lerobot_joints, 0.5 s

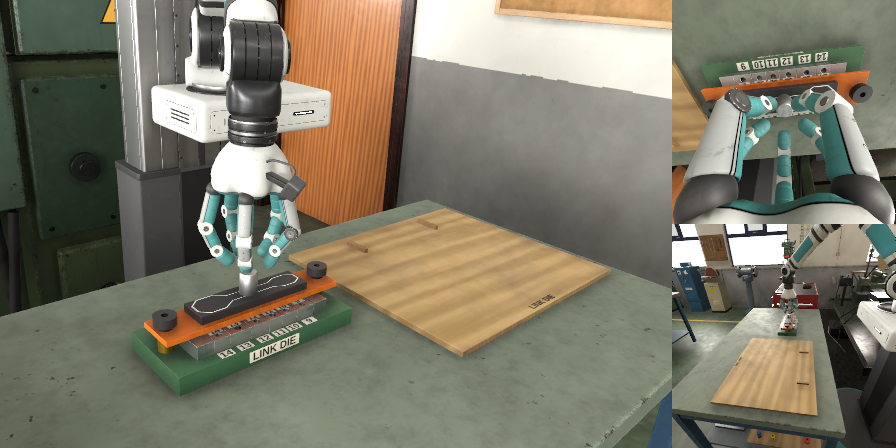R joints 28 34 99 -1 47 123, 549 -267 125, 0 -2 -100, -87 -50 1, 38, tips 0 -27 146, 26 -8 147, 16 22 147, -15 22 146, -25 -8 147. Torso joints 742. Base. Camera 1150 -684 457, -68 64 -36, 67 74 6
{"j1.pos": 28.3, "j2.pos": 33.6, "j3.pos": 98.8, "j4.pos": -1.2, "j5.pos": 47.0, "j6.pos": 122.6, "grip.pos": 24, "thumb_x.pos": 0.0, "thumb_y.pos": -27.0, "thumb_z.pos": 146.3, "index_x.pos": 26.0, "index_y.pos": -8.3, "index_z.pos": 146.7, "middle_x.pos": 16.2, "middle_y.pos": 21.9, "middle_z.pos": 146.6, "ring_x.pos": -15.5, "ring_y.pos": 21.7, "ring_z.pos": 146.1, "little_x.pos": -25.5, "little_y.pos": -8.1, "little_z.pos": 146.8, "t1.pos": 741.5, "forward.pos": 0.0, "left.pos": 0.0, "turn_left.pos": 0.0}

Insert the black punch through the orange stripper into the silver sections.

{"j1.pos": 21.9, "j2.pos": 22.7, "j3.pos": 104.3, "j4.pos": 0.1, "j5.pos": 53.1, "j6.pos": 121.4, "grip.pos": 24, "thumb_x.pos": 0.0, "thumb_y.pos": -26.6, "thumb_z.pos": 145.8, "index_x.pos": 26.2, "index_y.pos": -8.6, "index_z.pos": 146.2, "middle_x.pos": 16.5, "middle_y.pos": 21.9, "middle_z.pos": 145.8, "ring_x.pos": -15.4, "ring_y.pos": 21.9, "ring_z.pos": 145.9, "little_x.pos": -25.5, "little_y.pos": -8.0, "little_z.pos": 146.8, "t1.pos": 741.5, "forward.pos": -0.2, "left.pos": 0.1, "turn_left.pos": 0.0}
